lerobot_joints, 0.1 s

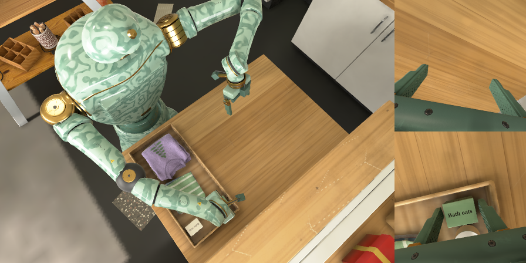R joints 99 1 -94 32 -103 86 -80, 696 -41 31, 3 27 -96, 99 -12 0, 62. L joints 137 67 -115 133 -122 95 -138, 462 278 159, 26 2 -97, -9 100 0, 110. Torso joints 180. Base. Camera 663 -146 1011, -25 24 -94, 70 72 -1
{"right_j1.pos": 98.8, "right_j2.pos": 1.0, "right_j3.pos": -93.6, "right_j4.pos": 31.8, "right_j5.pos": -103.0, "right_j6.pos": 85.9, "right_j7.pos": -80.0, "right_grip.pos": 56, "left_j1.pos": 137.4, "left_j2.pos": 66.5, "left_j3.pos": -115.4, "left_j4.pos": 133.3, "left_j5.pos": -121.7, "left_j6.pos": 94.8, "left_j7.pos": -137.8, "left_grip.pos": 100, "t1.pos": 180.4, "forward.pos": 0.0, "left.pos": 0.0, "turn_left.pos": 0.0}

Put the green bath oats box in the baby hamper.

{"right_j1.pos": 98.8, "right_j2.pos": 1.0, "right_j3.pos": -93.6, "right_j4.pos": 31.7, "right_j5.pos": -103.0, "right_j6.pos": 86.0, "right_j7.pos": -80.0, "right_grip.pos": 58, "left_j1.pos": 137.4, "left_j2.pos": 66.5, "left_j3.pos": -115.4, "left_j4.pos": 133.3, "left_j5.pos": -121.7, "left_j6.pos": 94.8, "left_j7.pos": -137.8, "left_grip.pos": 100, "t1.pos": 180.4, "forward.pos": 0.0, "left.pos": 0.0, "turn_left.pos": 0.0}
